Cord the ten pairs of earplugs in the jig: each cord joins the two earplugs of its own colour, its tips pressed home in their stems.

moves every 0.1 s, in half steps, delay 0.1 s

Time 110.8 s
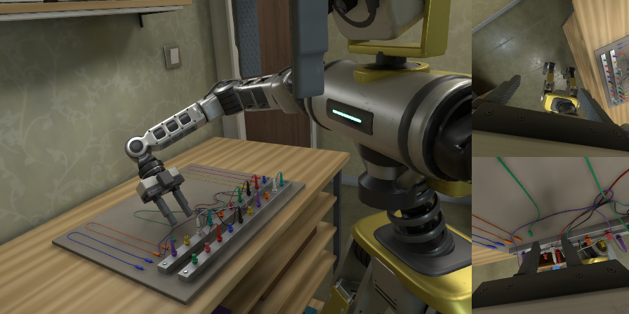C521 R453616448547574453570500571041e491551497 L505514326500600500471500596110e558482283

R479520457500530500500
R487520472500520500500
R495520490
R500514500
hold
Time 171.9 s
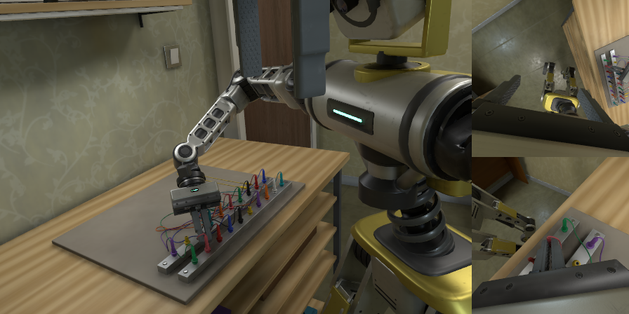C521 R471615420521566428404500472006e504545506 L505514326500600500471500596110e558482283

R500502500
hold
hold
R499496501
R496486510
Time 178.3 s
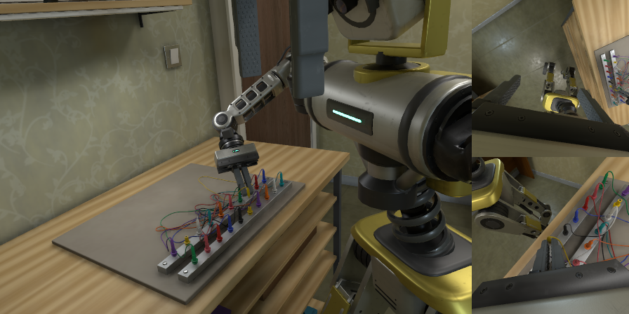C521 R496608458521567429404502473006e543532512 L505514326500600500471500596110e558482283

R500512500
R500504500
hold
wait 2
R500504500
R500510500
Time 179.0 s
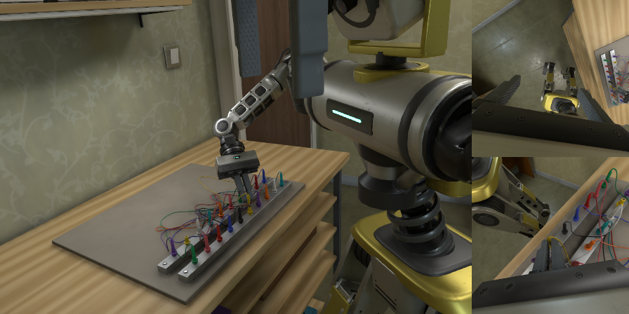C521 R496611458521567429404500472006e542533512 L505514326500600500471500596110e558482283

R500514500
R500516500
R500520500
R500522500
hold
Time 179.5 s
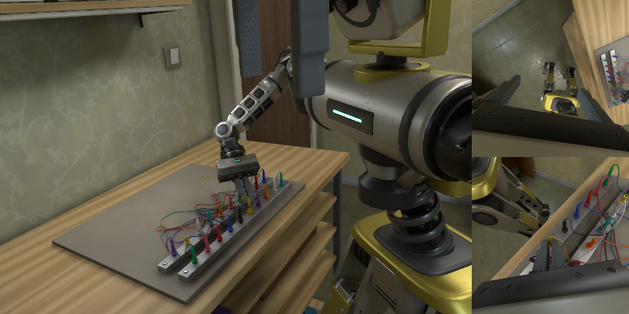C521 R496614458521566428404500472006e540534512 L505514326500600500471500596110e558482283

hold
R499508501
R499504501504500501511
R500502500
hold
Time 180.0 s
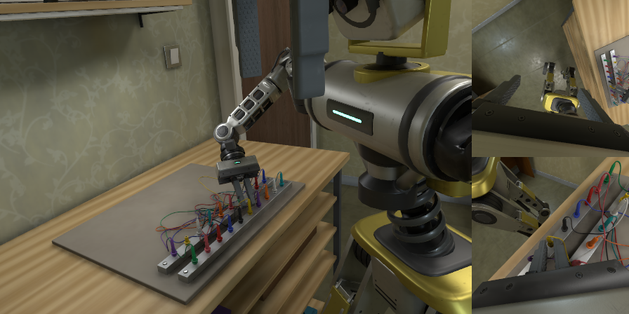C521 R496615458521567429404500472017e539534512 L505514326500600500471500596110e558482283

hold
R500498503
R498486511
R494474522
R493460529501504493500
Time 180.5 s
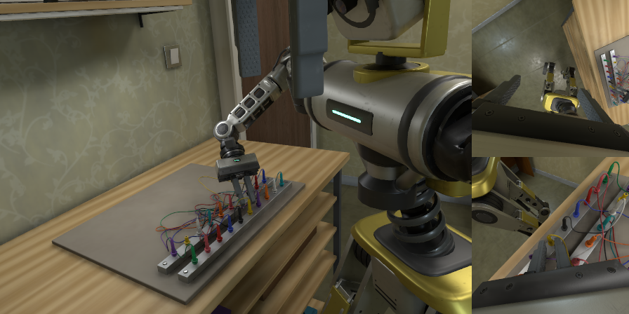C521 R496613459521567429404500472017e540533512 L505514326500600500471500596110e558482283

R495454533505510483500
R498468541512524465500
R501484550521536446500
R503494559529546435500
R502496566535550429500
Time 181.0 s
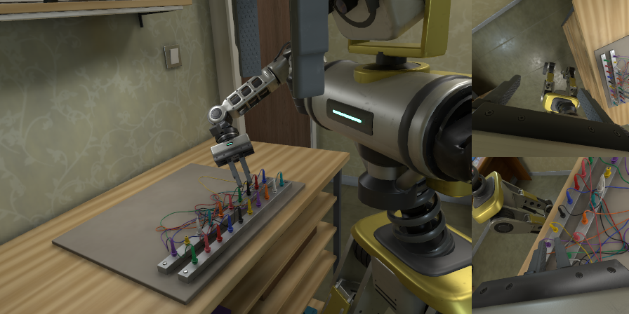C521 R495604471527568432406533495017e542529512 L505514326500600500471500596110e558482283

R502494569539552427500
R502494569542554430500
R502496566546556434500
R501494565549554437500e476500500
R498494565552554439500
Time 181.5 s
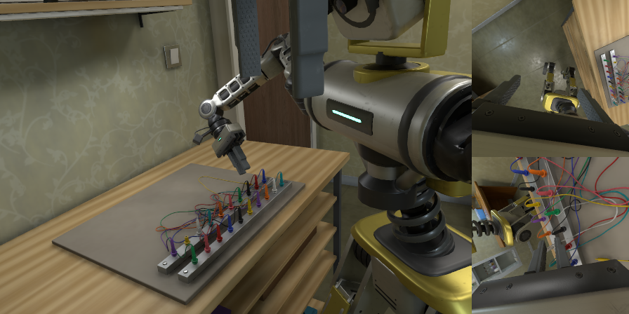C521 R495603490541571442457571556017e534525512 L505514326500600500471500596110e558482283

R496498564554556441500
R496512564555558445500
R496530561557558449500
R494548554558556453500
R495558544556550459500
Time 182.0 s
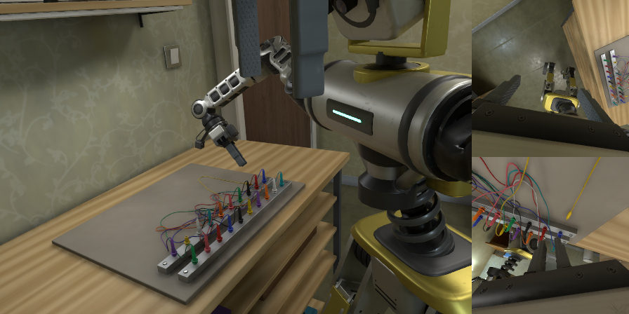C521 R494607507551573455530534589017e525528511 L505514326500600500471500596110e558482283

R496548529542538471500
R498530514529524483500
R500514506515512492500
R499504501
hold
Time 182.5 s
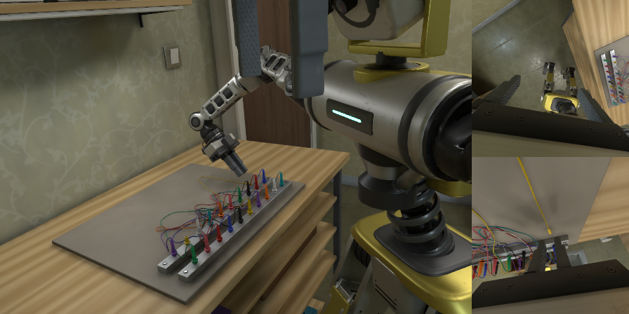C521 R494616513556574462557500582017e517533510 L505514326500600500471500596110e558482283

hold
R514518491
R527534482499498501500
R525534485
R514528494
R504516498
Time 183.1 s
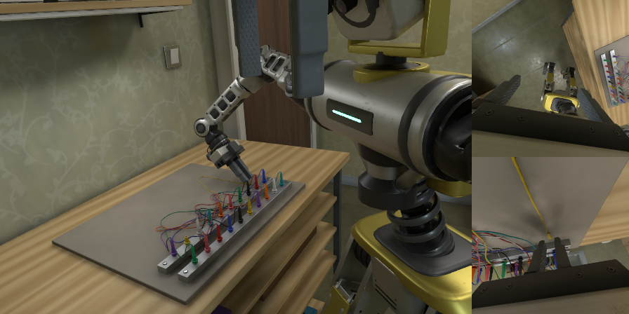C521 R498621510555574462556501583017e518533510 L505514326500600500471500596110e558482283

R500506500
R500500500
R500500500500500500483
hold
hold
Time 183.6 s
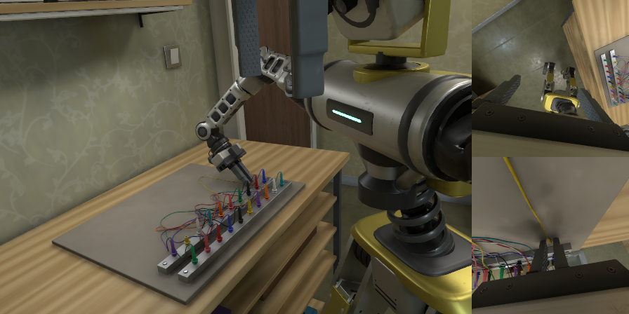C521 R498623510555574462556501583006e517534510 L505514326500600500471500596110e558482283

hold
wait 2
R500484500
R500464500500498500500
R500438497492492506500
R497420492481482512500
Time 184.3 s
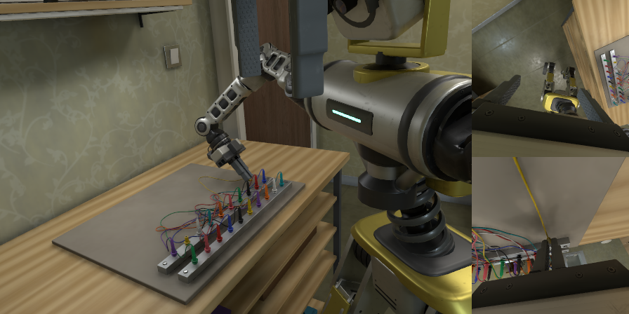C521 R498618510555574463554502584006e519532511 L505514326500600500471500596110e558482283

R487418472464468522500
R477430447449454532500
R465456423444448541500
R454482405444446547500
R449498395443446551500
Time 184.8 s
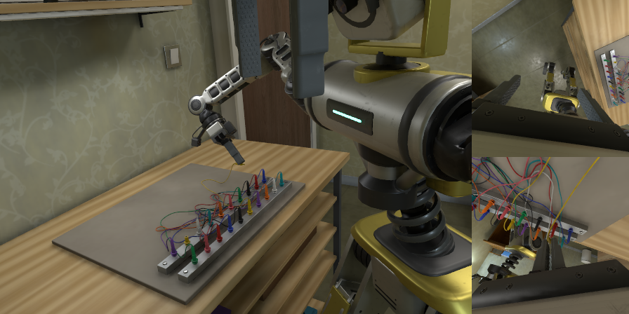C521 R492601496550573453513547587006e527525511 L505514326500600500471500596110e558482283

R449506392445446552500
R449508392449446556500
R446506392451448561500
R445506391454448563500
R443508390455448565500
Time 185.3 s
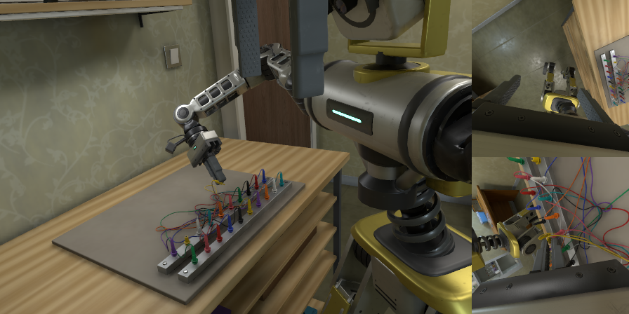C521 R478602466539570441442569544006e521532511 L505514326500600500471500596110e558482283

R442506388458450567500
R443506390463452569500
R446506395467452570500
R450510406472456567500
R462522431480468552500
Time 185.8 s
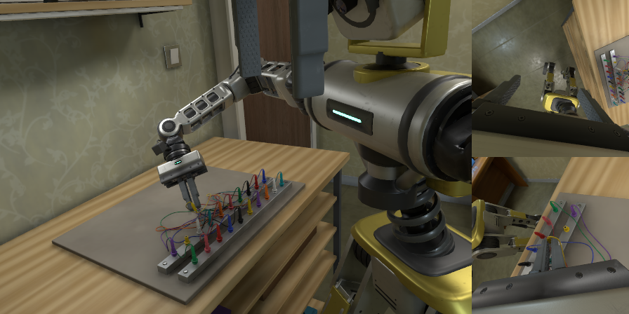C521 R463603437526568431404522485006e509540508 L505514326500600500471500596110e558482283

R477534457488480532500
R489536482494492516500
R496528496
R499514501
hold
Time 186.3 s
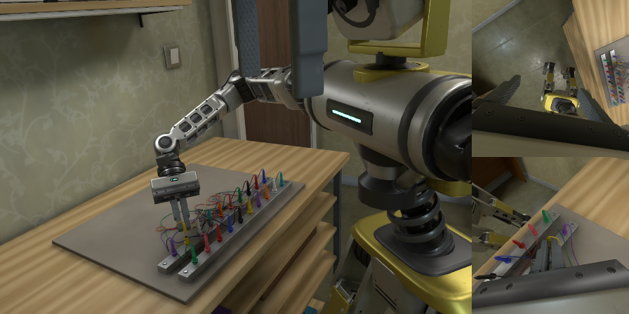C521 R458611428521567428404500472006e502545505 L505514326500600500471500596110e558482283

hold
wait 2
R500506500
R500512500
R500514500
R500516500
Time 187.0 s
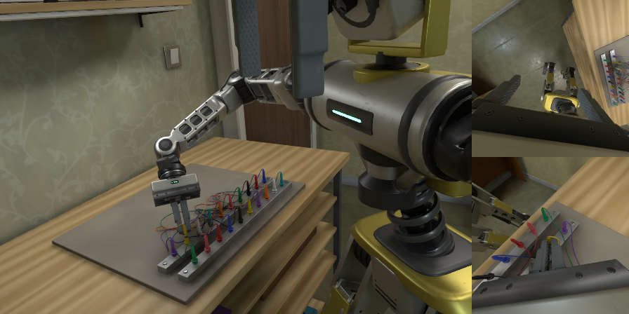C521 R458612429521567429404500472006e502545504 L505514326500600500471500596110e558482283

R500520500
R500524500
hold
hold
hold
R500508500
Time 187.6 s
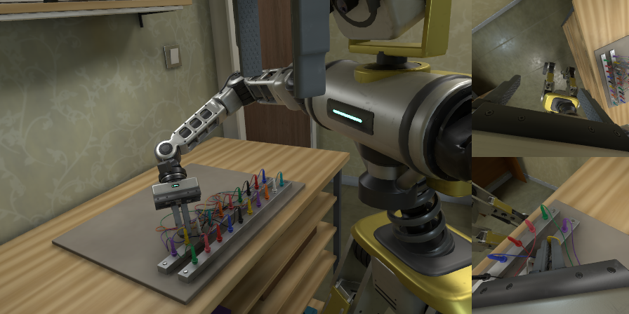C521 R458614429521566428404500472006e501546504 L505514326500600500471500596110e558482283

R500504500503500500511
R500502500
hold
hold
R500498503
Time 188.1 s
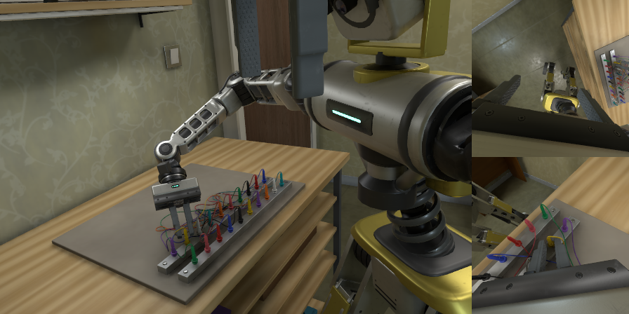C521 R458615428521567428404500472017e501546504 L505514326500600500471500596110e558482283

R496490513
R491478525
R483458546
R474442562500500500540
R469434561500500500540
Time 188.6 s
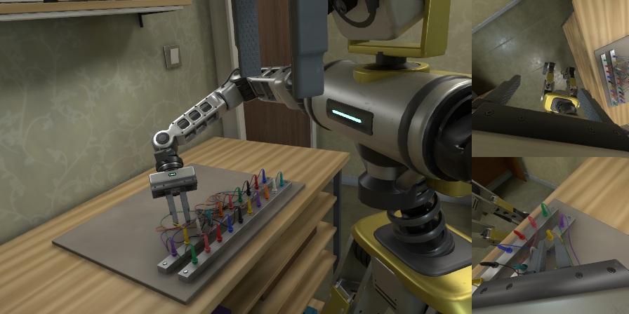C521 R456609434521567429404500472017e503544505 L505514326500600500471500596110e558482283

R467432548500500500540
R468432533500500500513
R471436523
R479454514
R488472508
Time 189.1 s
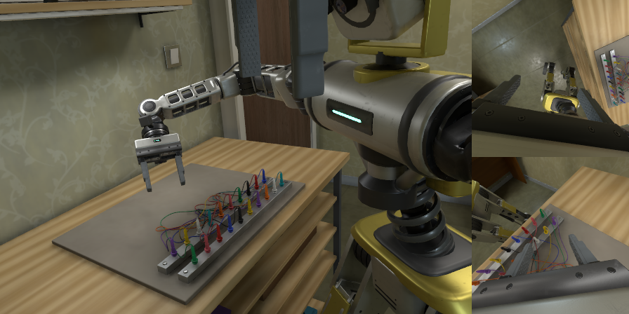C521 R447590447520567429404499472070e505541506 L505514326500600500471500596110e558482283

R494486503
hold
hold
hold
hold
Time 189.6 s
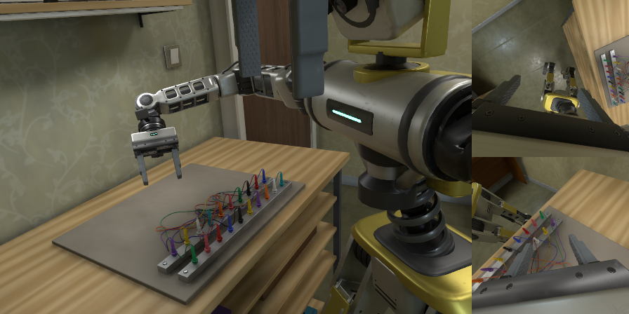C521 R446587448520567429404500472070e504541506 L505514326500600500471500596110e558482283

hold
hold
hold
hold
hold
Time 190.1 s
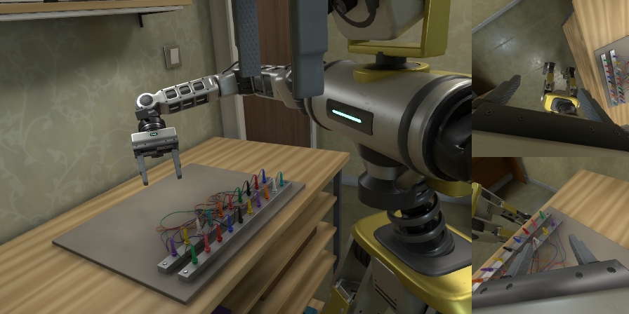C521 R446587448520567429404500472070e504541506 L505514326500600500471500596110e558482283

done
